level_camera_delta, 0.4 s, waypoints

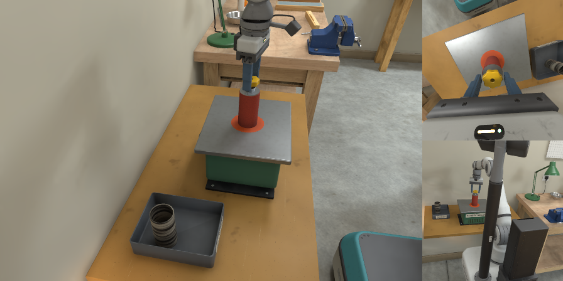R 96 353 688, 0 100 0, -41 0 -91, 50. Camera 632, -1 62 78, 100 1 0

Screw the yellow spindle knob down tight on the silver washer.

R500500500500383500500
